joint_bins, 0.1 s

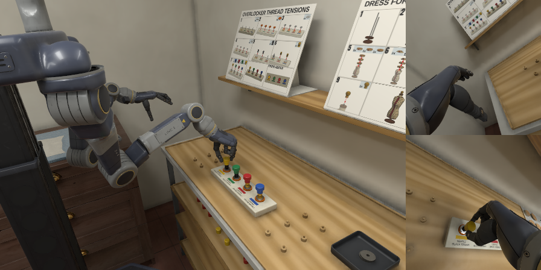R joints -65 33 52 87 -43 -74 28, 522 -40 87, 0 1 -100, 95 -30 0, 12, tips 16 27 124, 16 64 126, 7 45 62, -10 42 56, -22 41 51. L joints 22 -7 30 127 51 -72 -43, 398 351 201, 50 0 -87, -87 0 -50, 96, tips 15 12 123, 21 -106 124, 4 -106 125, -13 -107 122, -28 -104 102. Torso joints 588. Base. Camera 93 -819 589, 36 84 -41, 90 -43 -8

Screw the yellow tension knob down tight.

132 141 127 108 102 113 173 0 128 128 128 128 128 128 128 128 128 128 128 128 128 128 128 128 128 128 128 128 128 128 255 128 128 128 128 128 128 128 128 128 128 128 128 128 128 128 128 128 128 128
